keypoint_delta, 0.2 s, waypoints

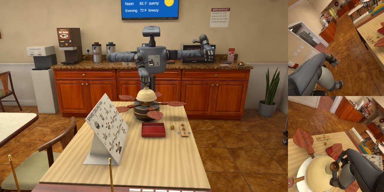R 9 411 1482, -2 100 4, 42 5 -91, 17, tips 17 24 107, 17 68 108, 6 45 63, -10 43 56, -22 42 51. L 559 260 1757, 5 98 -17, -24 18 95, 54, tips 14 -12 124, 24 -81 125, 6 -81 125, -10 -40 66, -21 -39 60. Base. Camera 1437, 0 32 95, 100 1 0

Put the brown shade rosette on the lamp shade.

R502500499502501489489500516t500506497i501492497m500500500r500500500l500500500 L500500500498501504501499496t500501500i500500500m500500500r500500500l500500500
